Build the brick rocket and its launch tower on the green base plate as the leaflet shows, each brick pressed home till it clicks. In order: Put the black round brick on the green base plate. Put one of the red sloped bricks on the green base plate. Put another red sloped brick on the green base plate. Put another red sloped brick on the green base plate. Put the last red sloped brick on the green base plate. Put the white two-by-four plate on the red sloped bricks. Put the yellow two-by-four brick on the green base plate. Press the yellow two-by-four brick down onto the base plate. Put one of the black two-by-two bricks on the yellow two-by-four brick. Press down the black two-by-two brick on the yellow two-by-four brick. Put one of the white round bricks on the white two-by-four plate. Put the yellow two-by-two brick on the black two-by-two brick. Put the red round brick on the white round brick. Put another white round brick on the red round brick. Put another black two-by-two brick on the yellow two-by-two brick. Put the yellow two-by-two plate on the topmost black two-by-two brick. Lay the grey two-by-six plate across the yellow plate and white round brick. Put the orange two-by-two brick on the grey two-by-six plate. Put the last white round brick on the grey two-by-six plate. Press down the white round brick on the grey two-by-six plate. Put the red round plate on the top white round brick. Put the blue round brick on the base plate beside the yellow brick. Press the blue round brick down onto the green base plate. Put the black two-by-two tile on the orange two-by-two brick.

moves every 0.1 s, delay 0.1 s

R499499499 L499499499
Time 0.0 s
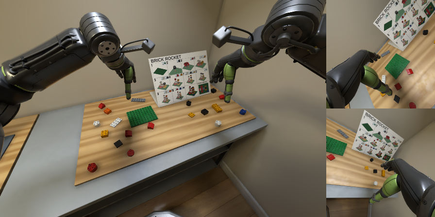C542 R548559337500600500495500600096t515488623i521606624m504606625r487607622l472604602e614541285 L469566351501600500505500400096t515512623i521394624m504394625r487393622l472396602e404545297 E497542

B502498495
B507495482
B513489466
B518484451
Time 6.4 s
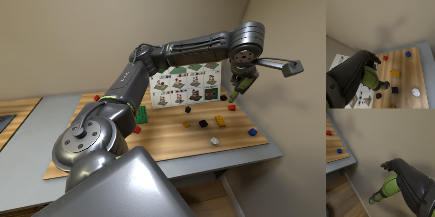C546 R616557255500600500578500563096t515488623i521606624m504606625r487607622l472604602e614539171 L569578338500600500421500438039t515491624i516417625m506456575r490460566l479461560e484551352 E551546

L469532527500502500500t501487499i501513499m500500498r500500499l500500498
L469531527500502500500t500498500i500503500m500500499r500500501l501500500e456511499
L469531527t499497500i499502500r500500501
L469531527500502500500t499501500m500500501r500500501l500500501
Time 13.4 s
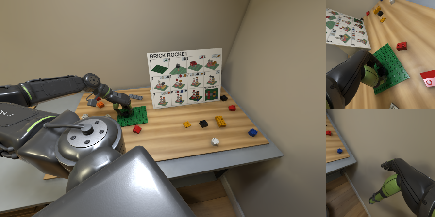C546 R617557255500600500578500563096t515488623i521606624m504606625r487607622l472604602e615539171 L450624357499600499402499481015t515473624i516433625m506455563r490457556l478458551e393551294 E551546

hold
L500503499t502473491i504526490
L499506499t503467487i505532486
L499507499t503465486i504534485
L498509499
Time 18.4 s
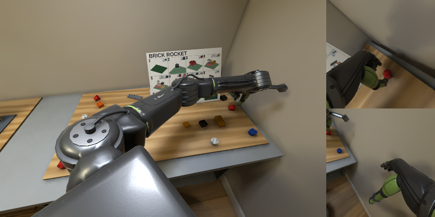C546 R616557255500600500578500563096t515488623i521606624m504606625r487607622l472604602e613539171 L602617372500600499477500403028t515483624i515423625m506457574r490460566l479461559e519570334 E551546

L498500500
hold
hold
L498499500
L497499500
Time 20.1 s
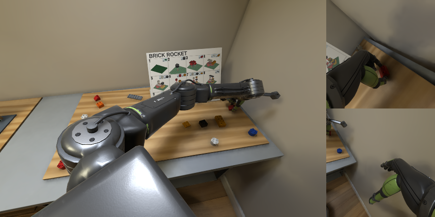C546 R616557255500600500578500563096t515488623i521606624m504606625r487607622l472604602e614539171 L600626372499600500476500403018t515477624i515431625m506457574r490460566l479461559e518575334 E551546

L491480500500503499500t500497500i500504500
L475478499500506500500t500489498i501511497m500500499r500500499l500500499
L459480499500509500500t502476492i504524491m500500497r500500497l501500497e452495530
L449486499500510500500t504465486i506533485
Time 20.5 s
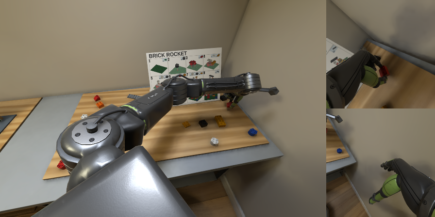C546 R616557255500600500578500563096t515488623i521606624m504606625r487607622l472604602e613539171 L595620371500600500471500404016t515476624i515433625m506457574r490460566l479461559e511574340 E551546

L445492498499511500500m500500497r500500497
L444496497499512501500t504466486i505533485m500500497r500500497l501500498
L444496497499511501500m500500497l500500498
L444497497499511500500m500500497r500500497l500500498
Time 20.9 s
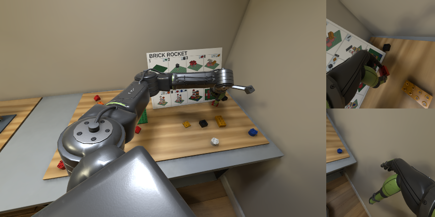C546 R616557255500600500578500563096t515488623i521606624m504606625r487607622l472604602e614539170 L573615371500600501456501410013t515474624i515434625m507457570r490460562l479461556e485573350 E551546

L444497498499511500500m500500497r500500497l500500498
L445496498499511500500
L444496497499511500500m500500497r500499497l500499498
L445496497500511501500
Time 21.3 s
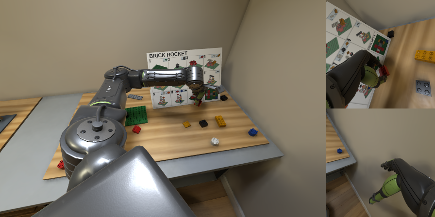C546 R616557255500600500578500563096t515488623i521606624m504606625r487607622l472604602e614539171 L549614370500600500442500419013t515474624i515434625m507457566r491460559l479461554e457570351 E551546

L446496498500511501500
L446496498499511500500m500499498r499499499l500499499
L446496497499511500500
L445496497499510500500
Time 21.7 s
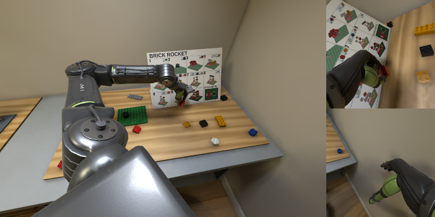C546 R617557255500600500578500563096t515488623i521606624m504606625r487607622l472604602e614539171 L522613369500600500427500431014t515474624i515434625m507456564r490459557l478459552e431561343 E551546

L446496497499510500500m500499499r500498499l500499499
L446496498500511500500e462474461
L446496498500511500500e466478459
L446496498500511500500e472481460
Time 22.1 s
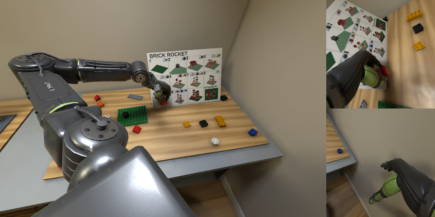C546 R617557255500600500578500563096t515488623i521606624m504606625r487607622l472604602e614539171 L501612369500600500418500442014t515474624i515434625m507455562r490457556l478458551e412548327 E551546

L446496498500511500500e477488462
L446496499500511500500
L447497498500511500500
L447498497499512500500
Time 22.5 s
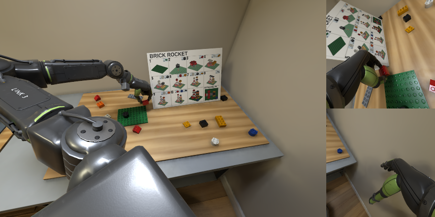C546 R617557255500600500578500563096t515488623i521606624m504606625r487607622l472604602e615539171 L473610368500600501409501458014t515474624i515434625m507455562r490457556l478458551e401543310 E551546

L449502497499512501500
L454512498500511501500
L463521499500510500500
L479523499500508500500
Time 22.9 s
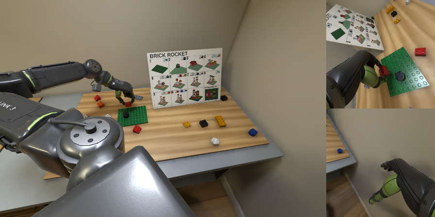C546 R617557255500600500578500563096t515488623i521606624m504606625r487607622l472604602e615539171 L454612367500600500404500471014t515474624i515434625m507455562r490457556l478458551e396547299 E551546

L492521500500506501500
L499511500
hold
hold
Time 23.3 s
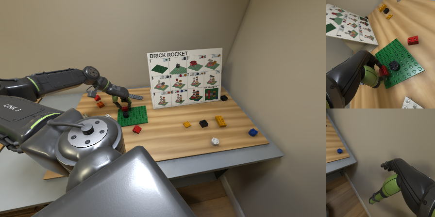C546 R617557255500600500578500563096t515488623i521606624m504606625r487607622l472604602e615539171 L448621367500600500402500480014t515474624i515434625m507455562r490457556l478458551e395551300 E551546

hold
L501499500
hold
L502499500
L503499500
hold
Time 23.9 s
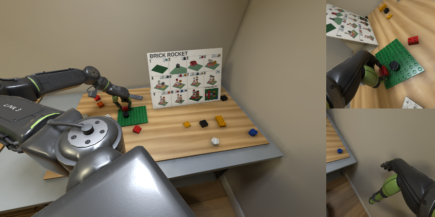C546 R617557255500600500578500563096t515488623i521606624m504606625r487607622l472604602e615539171 L448621367500600500402500480014t515474624i515434625m507455562r490457556l478458551e395551300 E551546

hold
hold
L502502495
L503506492500501499500t503466487
L502505494
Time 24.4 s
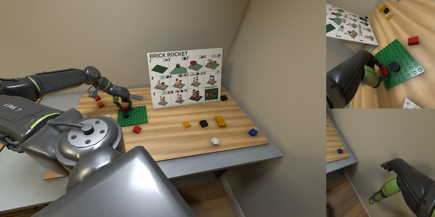C546 R617557255500600500578500563096t515488623i521606624m504606625r487607622l472604602e615539171 L449621366500600500402500480014t515474624i515434625m507455562r490457556l478458551e395551300 E551546

hold
L501500499
hold
L501501499
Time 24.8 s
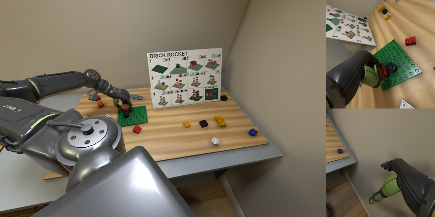C546 R617557255500600500578500563096t515488623i521606624m504606625r487607622l472604602e615539171 L449623365501600500402501481014t515474624i515434625m507455562r490457556l478458551e395552299 E551546

L501501499
L501501499
L501501498
hold
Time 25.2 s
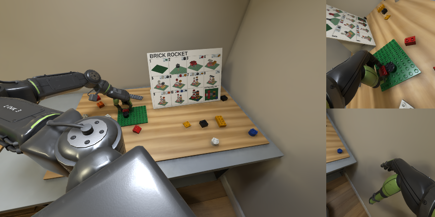C546 R617557255500600500578500563096t515488623i521606624m504606625r487607622l472604602e615539171 L449624365501600500402501481014t515474624i515434625m507455562r490457556l478458551e395552299 E551546

L501501499
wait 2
L500503499
L499506499
L499508499
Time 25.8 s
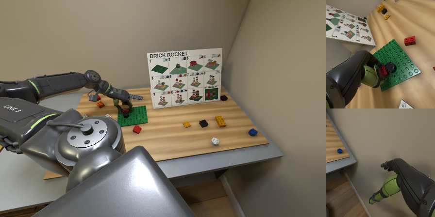C546 R617557255500600500578500563096t515488623i521606624m504606625r487607622l472604602e615539171 L449624365501600500402501481014t515474624i515434625m507455562r490457556l478458551e395552299 E551546

L498510499
L497511499499500501500
L497512499
L497513499
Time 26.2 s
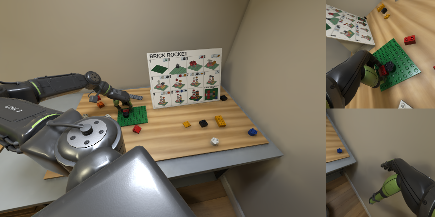C546 R617557255500600500578500563096t515488623i521606624m504606625r487607622l472604602e614539172 L448625365501600501402501480014t515473624i515434625m507455562r490457556l478458551e395553300 E551546

hold
hold
L499507499t502482495i503518495
L501501499t500501500i500501500
L502500500t500502500i500498500
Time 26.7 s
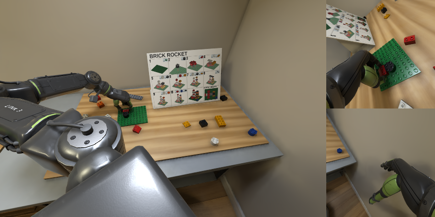C546 R617557255500600500578500563096t515488623i521606624m504606625r487607622l472604602e614539171 L448625365501600500402501480015t514473624i515433625m507455562r490457556l478458551e395552300 E551546

L501500499t500504500i500496500
L501499499t500508500i500491500m500501503r500501502l500501501
L501496499t500508500i500491500m500501506r500503504l501503503
L502485500t501505500i500495500r500501505l500501504
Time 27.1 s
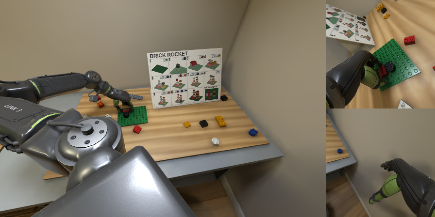C546 R617557255500600500578500563096t515488623i521606624m504606625r487607622l472604602e615539171 L449625364501600499402500481024t514480624i515426625m507455564r490458557l478459551e395552300 E551546

L506476498500499500500i500499500m500500506r500501503l500501503
L522476492500497500500m500500506r500500502l501501506
L539480485500495500500r500500502
L548485482500494500500m500501503r500500502l501500504
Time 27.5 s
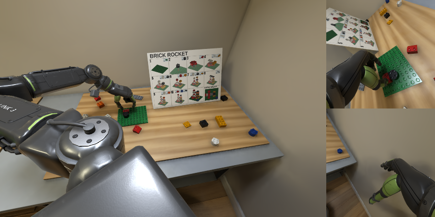C546 R617557255500600500578500563096t515488623i521606624m504606625r487607622l472604602e615539171 L456616362501600500403501478029t515483624i515423625m507456572r490459561l479461557e395549298 E551546

L551488482500493500500r500500502
L551490482500493500500r500500502
L551490482500494500500r500500502e512486522
L548491483499494500500r500500502e514493526
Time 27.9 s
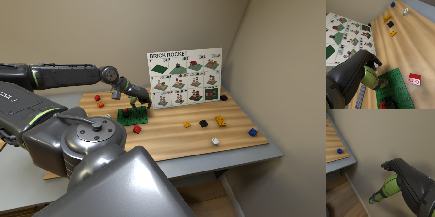C546 R617557255500600500578500563096t515488623i521606624m504606625r487607622l472604602e615539171 L477611354500600500405500468028t515483624i515423625m507457574r490459564l479461560e398541303 E551546

L545492483499494499500e515498527
L535493487500495499500r500501501e512502522
L524495491500496499500
L512497496
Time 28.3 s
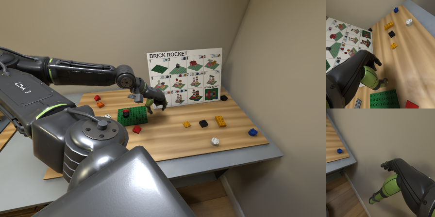C546 R617557255500600500578500563096t515488623i521606624m504606625r487607622l472604602e614539171 L495608348501600500408500461028t515483624i515423625m507457574r490460566l479461560e403539314 E551546

L503498499500499500500
L500499500
hold
hold
B500500505
